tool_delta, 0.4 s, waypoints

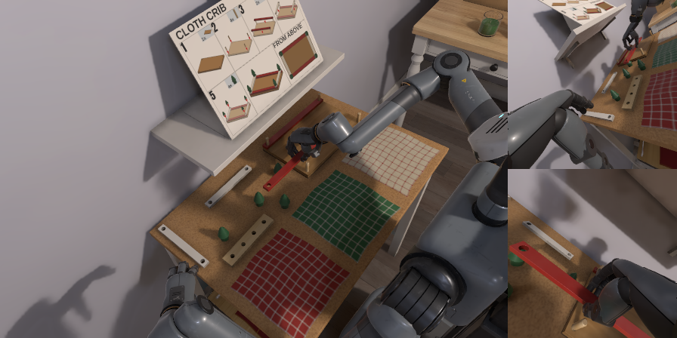R 64 963 835, -5 100 3, -75 -6 66, 19, tips 17 31 123, 25 66 124, 6 66 124, -13 42 57. L -235 911 360, -4 97 26, 16 26 -95, 96, tips 17 13 122, 29 -106 123, 6 -107 125, -18 -107 121. Base. Camera 1058, -7 77 63, 100 9 0

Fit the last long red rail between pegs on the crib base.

R339482507507500503485t502516495i499492498m500491497r500499501 L500500500500500500500 B500500500
